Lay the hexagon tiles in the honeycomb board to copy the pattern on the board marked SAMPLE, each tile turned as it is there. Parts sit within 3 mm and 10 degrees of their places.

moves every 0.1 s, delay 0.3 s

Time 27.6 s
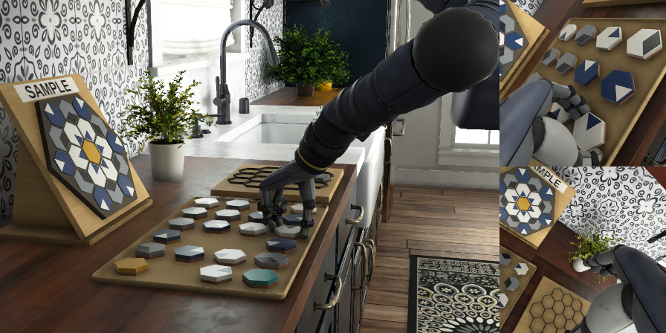C512 R525490588500600500404500528096t515488623i521606624m504606625r487607622l472604602e575454657 L519589531500600500574500433046t515484625i524423625m506423625r490460566l479461559e561509444

L501493500t501491498i499502499m500502499r500499498l500500498
L501486501t501486498i499503499m500505499r500500497
L500481507t501488498i499505499r500500497l501500497e497493501
L500480515i500507499m500507498r500500497
L499484529t500489498r500500497l501499498
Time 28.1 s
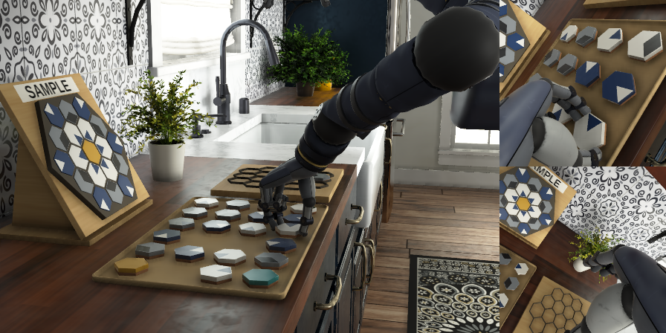C512 R525490588500600500404500528096t515488623i521606624m504606625r487607622l472604602e575454657 L520587531500600500574500433042t515482624i524425625m506425625r490460565l479461558e561509444

L499490541r500500497l500500498
L499494550500501500500
L499498553r500499497l500500498e452506544
L499500554500501500500e454504550
L499499554r500499497l500499498
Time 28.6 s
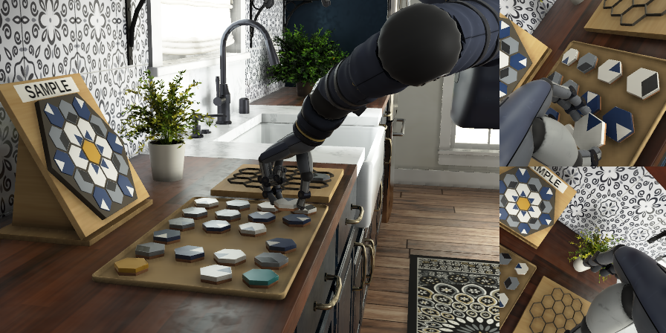C512 R525490588500600500404500528096t515488623i521606624m504606625r487607622l472604602e575454657 L519579545500600500574500433042t515482624i524426625m506426625r490460560l479460555e552508450

L499499554
L500500554
L500500554500501500500r500499499l500499499
L499500554e481504555
L499500554e485501555
